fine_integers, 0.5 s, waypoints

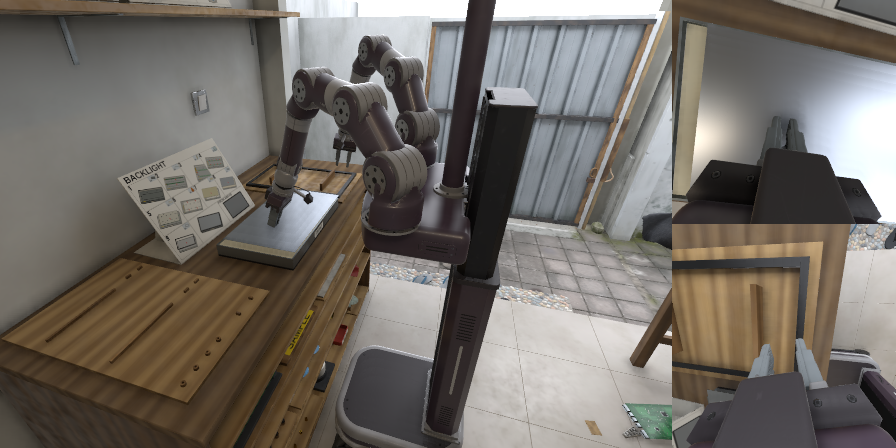R 387 -501 119, 18 -18 -97, -97 -21 -14, 34. L 487 -42 62, 34 0 -94, 0 -100 0, 11. Base. Camera -40 866 637, 28 -82 -50, -95 -31 -1
38693,-50093,11919,23947,-19564,4039,3381,48697,-4238,6197,-30892,25,-5483,1060,0,0,0

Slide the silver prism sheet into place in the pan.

36993,-51362,10892,22330,-21992,273,3381,48686,-4225,6198,-30892,24,-5479,1060,-2,1,1
